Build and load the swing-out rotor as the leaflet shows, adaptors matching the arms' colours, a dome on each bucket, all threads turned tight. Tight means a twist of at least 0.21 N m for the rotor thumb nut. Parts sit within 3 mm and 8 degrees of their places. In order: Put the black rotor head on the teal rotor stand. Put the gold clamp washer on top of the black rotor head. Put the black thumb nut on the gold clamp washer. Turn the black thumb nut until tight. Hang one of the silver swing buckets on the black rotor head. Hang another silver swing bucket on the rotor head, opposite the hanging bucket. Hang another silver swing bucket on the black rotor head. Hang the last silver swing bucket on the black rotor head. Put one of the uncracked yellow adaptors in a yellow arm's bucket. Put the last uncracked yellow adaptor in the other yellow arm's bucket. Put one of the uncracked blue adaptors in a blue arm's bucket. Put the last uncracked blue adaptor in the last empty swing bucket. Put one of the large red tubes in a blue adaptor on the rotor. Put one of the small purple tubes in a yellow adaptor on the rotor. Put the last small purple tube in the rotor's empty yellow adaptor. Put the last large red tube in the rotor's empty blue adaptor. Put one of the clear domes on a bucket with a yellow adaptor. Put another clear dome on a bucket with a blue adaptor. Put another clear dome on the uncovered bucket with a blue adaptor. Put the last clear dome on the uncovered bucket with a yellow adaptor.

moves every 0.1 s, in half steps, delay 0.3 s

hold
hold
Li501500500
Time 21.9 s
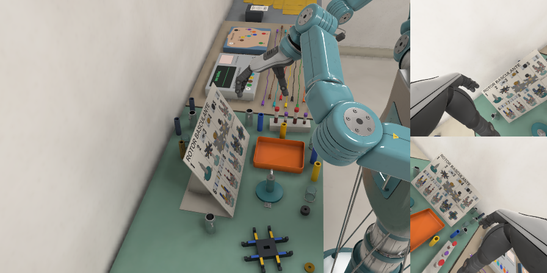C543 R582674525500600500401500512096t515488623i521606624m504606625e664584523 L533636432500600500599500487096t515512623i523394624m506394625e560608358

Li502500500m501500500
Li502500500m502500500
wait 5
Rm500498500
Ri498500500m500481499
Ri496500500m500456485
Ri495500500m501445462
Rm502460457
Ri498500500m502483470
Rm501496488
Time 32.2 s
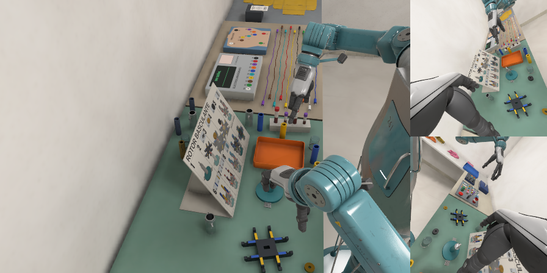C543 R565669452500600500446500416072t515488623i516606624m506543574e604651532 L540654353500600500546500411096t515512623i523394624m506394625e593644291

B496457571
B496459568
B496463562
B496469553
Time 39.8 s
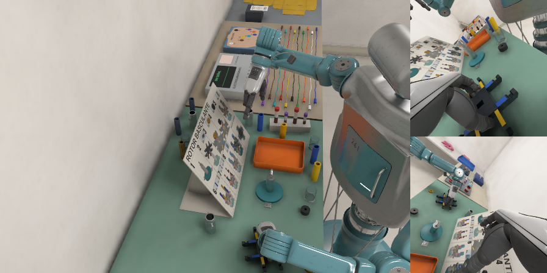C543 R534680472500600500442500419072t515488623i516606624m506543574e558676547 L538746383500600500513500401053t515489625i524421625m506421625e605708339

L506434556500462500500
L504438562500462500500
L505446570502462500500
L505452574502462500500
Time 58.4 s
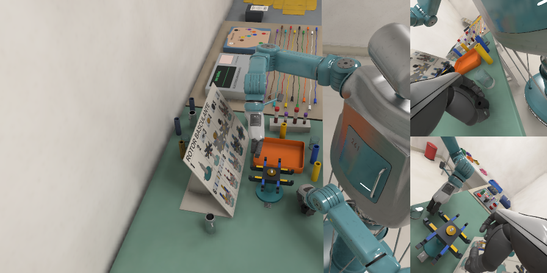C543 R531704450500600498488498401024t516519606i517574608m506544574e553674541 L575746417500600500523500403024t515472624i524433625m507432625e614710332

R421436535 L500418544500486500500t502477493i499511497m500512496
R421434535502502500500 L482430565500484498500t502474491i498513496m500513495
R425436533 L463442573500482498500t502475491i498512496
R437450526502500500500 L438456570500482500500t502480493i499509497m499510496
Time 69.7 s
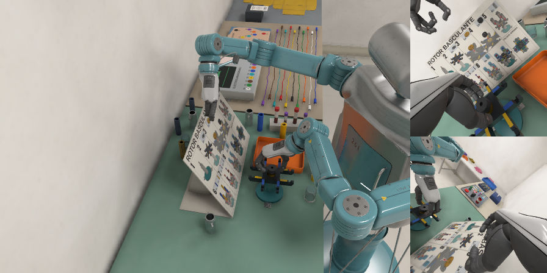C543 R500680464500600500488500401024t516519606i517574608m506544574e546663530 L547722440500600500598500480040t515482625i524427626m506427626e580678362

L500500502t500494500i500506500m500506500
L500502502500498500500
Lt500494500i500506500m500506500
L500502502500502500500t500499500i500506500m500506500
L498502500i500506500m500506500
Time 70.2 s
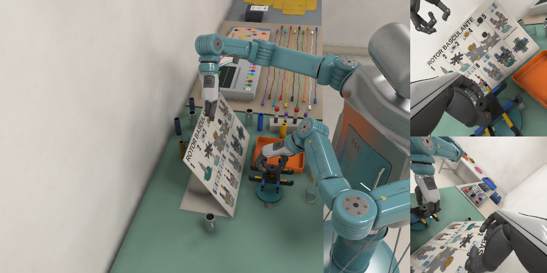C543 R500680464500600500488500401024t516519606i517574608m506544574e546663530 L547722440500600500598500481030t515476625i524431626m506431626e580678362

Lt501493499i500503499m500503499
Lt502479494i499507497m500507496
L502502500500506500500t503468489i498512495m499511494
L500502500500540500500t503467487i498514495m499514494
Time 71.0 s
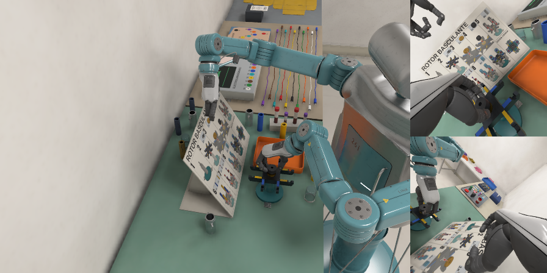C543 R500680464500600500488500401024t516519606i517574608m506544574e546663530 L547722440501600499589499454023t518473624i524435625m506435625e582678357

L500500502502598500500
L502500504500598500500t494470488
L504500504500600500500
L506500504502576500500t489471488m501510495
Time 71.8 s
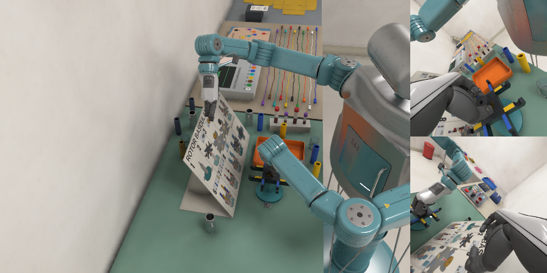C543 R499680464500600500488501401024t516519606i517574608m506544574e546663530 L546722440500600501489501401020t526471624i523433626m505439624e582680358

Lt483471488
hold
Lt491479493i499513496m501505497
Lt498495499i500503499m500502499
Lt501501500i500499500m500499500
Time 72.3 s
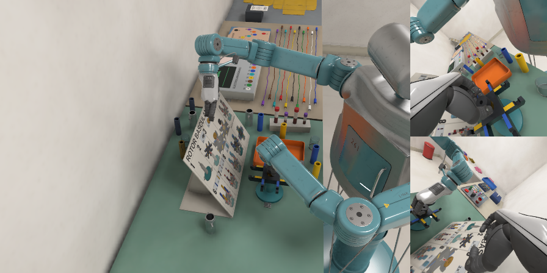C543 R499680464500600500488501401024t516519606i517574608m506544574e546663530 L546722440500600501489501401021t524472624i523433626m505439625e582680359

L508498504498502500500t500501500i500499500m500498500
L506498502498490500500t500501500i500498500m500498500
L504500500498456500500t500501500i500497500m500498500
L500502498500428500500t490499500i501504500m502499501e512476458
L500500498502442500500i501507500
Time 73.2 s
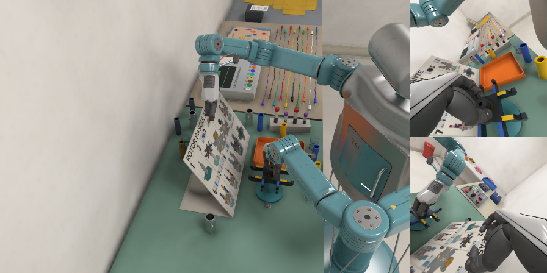C543 R500680464500600500488500401024t516519606i517574608m506544574e546663530 L547722441500600500526500403027t517476625i524435626m506434626e583676352

Lt503469489i497514495m499514494
L500500500
L500500500500506500500
L500500500498536500500i498514495
L500500500498570500500
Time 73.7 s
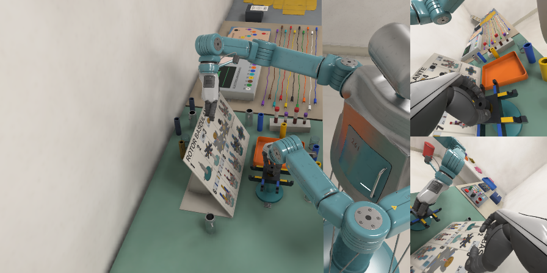C543 R500680464500600500488500401024t516519606i517574608m506544574e546663530 L547722441500600500527500404023t517474624i524437625m506436625e583676352

L500500500500596500500
L504500500500608498500e477500585
L506500500500614498500t492474491i498518495m501510496e474466605
L504500500500614502500
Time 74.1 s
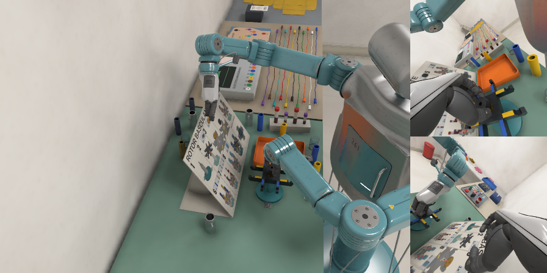C543 R500680464500600500488501401024t516519606i517574608m506544574e546663530 L547722440500600500495500400021t523473624i524435625m505438625e581679359

L502498498500586502500t486476492m501510496e490474598
L500498498500542502500t482478492i497515494m501511495
Lt488479492i497512495
hold
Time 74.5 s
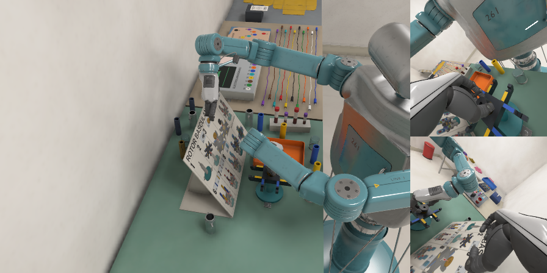C543 R500680464500600500488501401024t516519606i517574608m506544574e546663530 L548722441501600500426501432014t531467623i524439625m505439624e577675380

L496498500498502500500
hold
hold
Ri500501500
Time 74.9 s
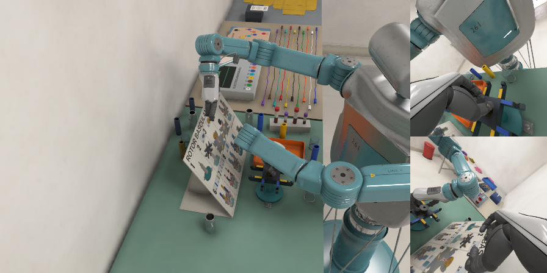C543 R500680464500600500488501401024t516519606i517574608m506544574e546663530 L548722441501600501420501440012t531466622i523439625m505438624e577674382

Rt501498504i500504506m500500505
Rt503490513i501515515m499504523
Rt501479517i503525516m499527544
Rt497473511i504522509m500551543
Rt498480503i506514501m501557524
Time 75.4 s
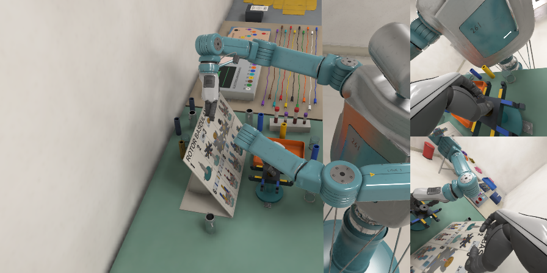C543 R500680464500600500488500401027t517518609i517577612m506543578e546663530 L548722441501600500420501440012t532466622i523439625m505439624e577674382

Rt498489499i505506499m502531506
Rm501516499
hold
Rm500505500
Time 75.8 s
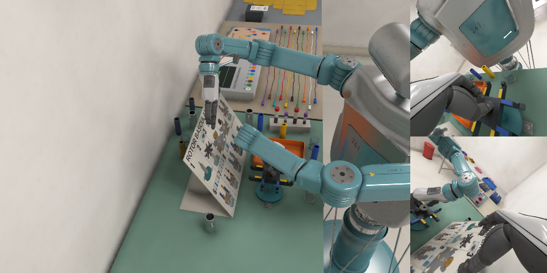C543 R500680464500600500488500401095t516491623i522604625m506597626e546663530 L548722441501600500420501440012t532466622i523439625m505439624e577674382

hold
hold
hold
hold
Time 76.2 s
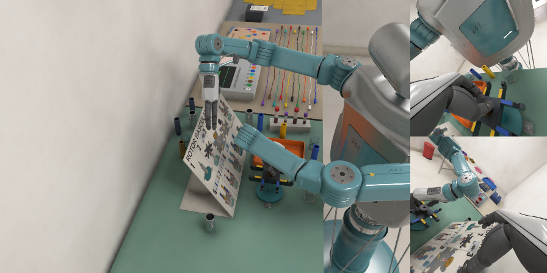C543 R500680464500600500488500401096t515488623i524606624m507607625e546663530 L548722441501600500420501440012t532466622i523439625m505439624e577674382

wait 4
R500498500t500502501i500497501m500499500 Lt491481493
R502490502500504500500t500511501i500491501m500494500 Lt491484495i499509497m500508496
R504480506500506500500t500516501i500486501m500488500 L494498500498500502500t490496499i500500499m501499499
R489478520498508500500t500512501i500488500m500488500 Lt488510502i500490500m501490501
R469486537498510500500t500507501i500489500m500488500 L496498500t488515502i500488500m501488501
R450502558500514500500i500489500m500488500 Lt486517502i500489500m501489500
R439516572500516500500t500502498i500489500m500488500 L498496502t487512500i500495500m500495500
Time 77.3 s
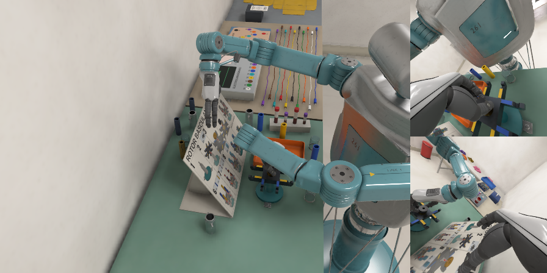C543 R500677465500600500485500401082t515499624i524593626m506598625e547662531 L548722440501600500420501440015t532466622i524436625m505436624e577674383

R439526580500516500500t500506499i500496500m500489500 L500480500t493504500m500499500
R445534582500516500500t500508499i500495500m500495500 L502466498t498499500i500501500
R451542584500516502500t500510500i500497500m500496500 L510462490t501497500
R457548584500514502500t500503500i500496500m500497500 L521466477e500478454
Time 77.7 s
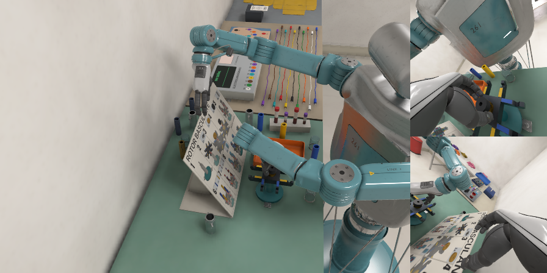C543 R489678477501600499475499403061t515505625i524580626m506583625e547662532 L548721441501600500420500440044t515484624i523425625m506425625e577673383

R467556583500514502500t501511499i499492499m500492498 L543480458e507484418
R477562581500516502500t500503500i500500499m500499500 L562494442e514496395
R487568579500516500500t500506500i500499500m500498500 L574508433e524510387
R495572574500516500500t500498500i500504500m500503501 L576516433e528514399
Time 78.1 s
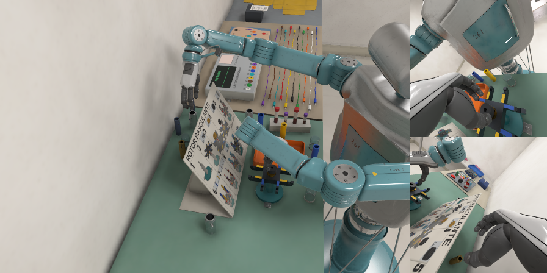C543 R480687494500600499465499406048t515514625i524576626m506577625e549666535 L551714437500600500420500440041t515481624i523426625m506425625e578669373

R501578572500516502500 L564518442
R505580570500516502500t500498500i500502500 L548514456
R504580568498516500500m500501500 L527508477
R502580568498514500500e527516525 L510504492
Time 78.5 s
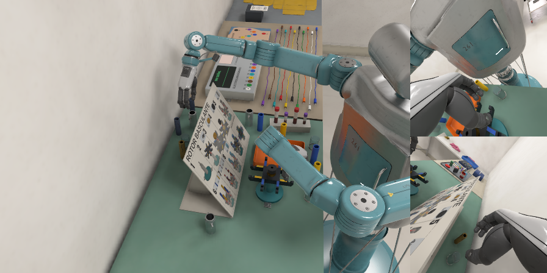C543 R477700508500600498456498410041t515519624i524575625m506574625e553670540 L564715426499600500420499440041t515481624i523426625m506425625e581670357

R496578568500514502500
R492570568500514502500
R492556558500512500500
R492538544500508500500
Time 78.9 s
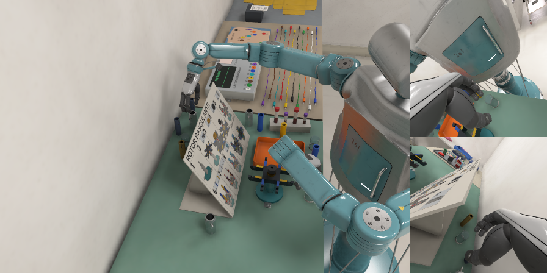C543 R478718525499600497445497416045t515517624i524577625m506577625e559676548 L570717420500600500420500440041t515481624i523426625m506425625e585672349

R495520524
hold
hold
hold
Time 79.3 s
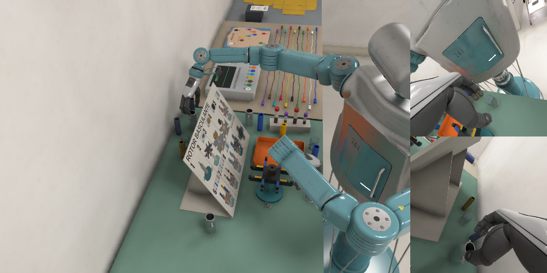C543 R476729536498600497439497421045t515517624i524577625m506577625e558679546 L570717420500600500420500440041t515481624i523426625m506425625e585672349

hold
R498512500t500502500m500499500
R498524500t500506499i500498500m500497499
R498528498t500502500m500498500
R500524498t500504500i500496500m500495500
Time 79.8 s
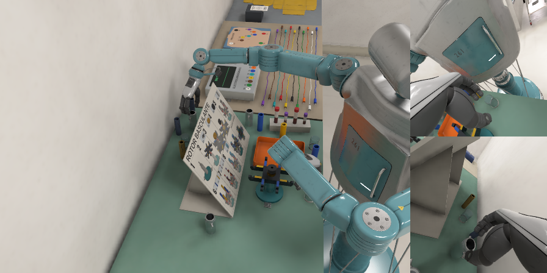C543 R476729536498600497439497421045t515517624i524577625m506577625e558679546 L570717420500600500420500440041t515481624i523426625m506425625e585672349

R500514500i500496500
Rt500504500i500496500m500495500
R500500500t500503500i500496500m500495500
Rt500503500i500496500m500495500
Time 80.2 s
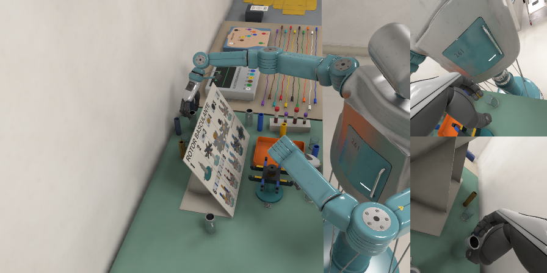C543 R476735536498600497439497421037t515521624i524574625m506572625e557681545 L570717420500600500420500440041t515481624i523426625m506425625e585672349

Rt500503500i500496500m500495500
Rt500499500i500496500m500501500
Ri500496500m500501500
Ri500496500
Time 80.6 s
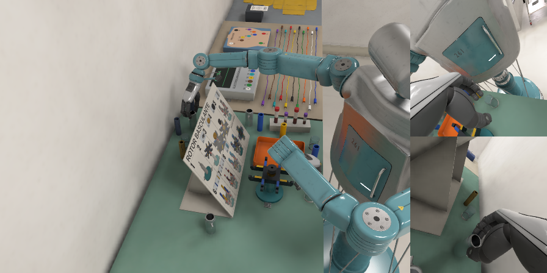C543 R476735536498600497439497421030t516524624i524569625m506567625e557681545 L570717420500600500420500440041t515481624i523426625m506425625e585672349

Rt500503500i500501500m500498500
R500498500t500508499i500499500m500496499
R504478502i500499499m500497499
R510454504t500507499i500496499m500497499
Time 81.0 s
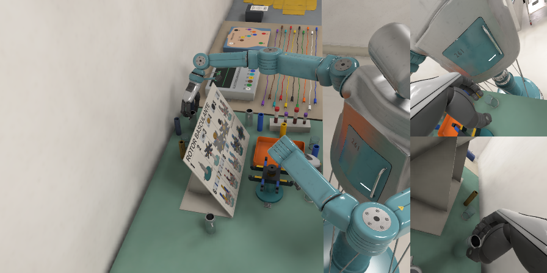C543 R476735536498600497439497421029t515522624i524565625m506567625e557681545 L570717420500600500420500440041t515481624i523426625m506425625e585672349

R524428509500498500500i499496499m500497499
R539412515500494500500t501507499i499495499m500496499
R553408522500494500500t501508498i499495499m500495499
R565414526498494500500t501510498i499494499m500494499
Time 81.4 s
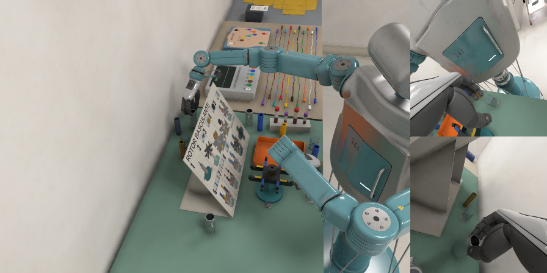C543 R477729536498600497439497421024t515526624i524565625m506566625e561678549 L570717420500600500420500440041t515481624i523426625m506425625e585672349

R575422525498494500500t501511497m500494498
R583428521498494498500t501513497i499493498m500493497
R590438509500494498500
R596446495500494500500
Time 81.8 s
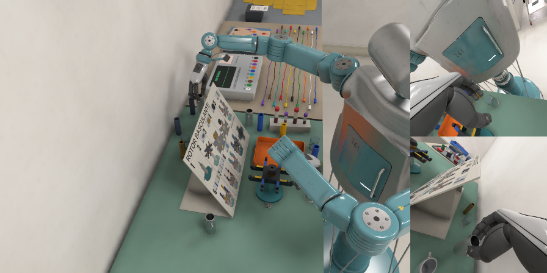C543 R489710541498600497443497418023t515526624i524564625m507565626e573671559 L570717420500600500420500440041t515481624i523426625m506425625e585672349

R595458473498494500500e587470533 L500500500
R590468451498492498500
R580480429498492498500
R567490414498494498500
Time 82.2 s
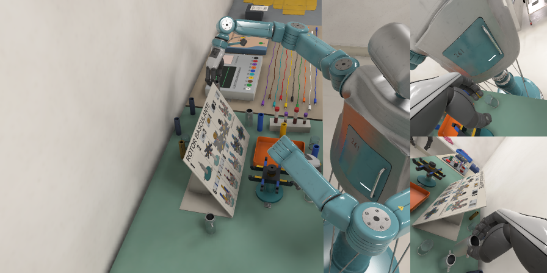C543 R508698542498600498446497416023t515526624i524564625m507565625e591664567 L570717420500600500420500440041t515481624i523426625m506425625e585672349

R553496402498494498500
R540500396498494498500
R528504391498494498500
R522508389498494500500
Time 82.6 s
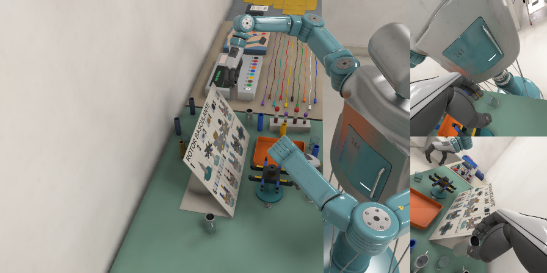C543 R523694527498600498450497414023t515526624i524564625m507565625e601660569 L570717420500600500420500440041t515481624i523426625m506425625e585672349

R516508389498494500500
R512508389498494500500
R508510388498494500500
R504510388498494500500
